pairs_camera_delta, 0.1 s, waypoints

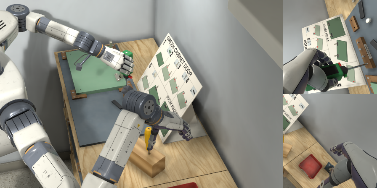R 77 141 1417, 0 79 61, 86 -32 40, 96, tips 15 -12 123, 21 106 124, 4 106 125, -13 107 122, -28 104 102. L -71 -110 2008, 50 22 84, -70 -46 54, 36, tips 15 -19 124, 21 -70 125, 4 -70 125, -13 -69 122, -28 -69 110. Base. Camera 1328, 0 -79 -61

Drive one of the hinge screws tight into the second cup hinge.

R: position x=+0 y=+0 z=+0 | L: position x=-1 y=+0 z=-1 rotation rx=+0.1 ry=+0.6 rz=+0.2 grip=-15 thumb thumb_x=-2 thumb_y=-32 thumb_z=-10 index index_x=-1 index_y=+17 index_z=-5 middle middle_x=+0 middle_y=+9 middle_z=-3 ring ring_x=+1 ring_y=+4 ring_z=-1 little little_x=+0 little_y=+1 little_z=+0 | base forward=+0 left=+0 turn_left=+0.0
